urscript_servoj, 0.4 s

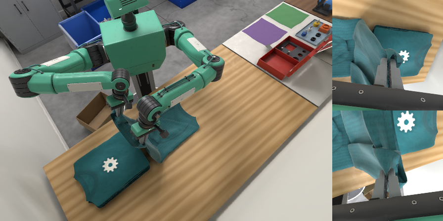R joints 124 36 -103 118 -73 101 56, 476 -178 1099, 12 -31 -94, 35 -87 34, 4. L joints 102 8 -82 73 99 -83 -92, 650 -104 1109, 12 -31 -94, 34 -88 33, 4. Torso joints 578. Base. Camera 1007 -54 1900, -51 10 -86, 30 95 -7
servoj([2.1630, 0.6263, -1.7895, 2.0632, -1.2815, 1.7671, 0.9718]) # right
rq_move(245) # right
servoj([1.7782, 0.1382, -1.4268, 1.2707, 1.7345, -1.4523, -1.6092]) # left
rq_move(246) # left
set_torso([0.578])
set_base([0.000, 0.000, 0.0000])

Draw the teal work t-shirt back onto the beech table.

servoj([2.1618, 0.6437, -1.7925, 2.0630, -1.2913, 1.7710, 0.9549]) # right
rq_move(240) # right
servoj([1.7775, 0.1187, -1.4261, 1.2476, 1.7281, -1.4499, -1.6122]) # left
rq_move(241) # left
set_base([0.000, 0.000, -0.0003])
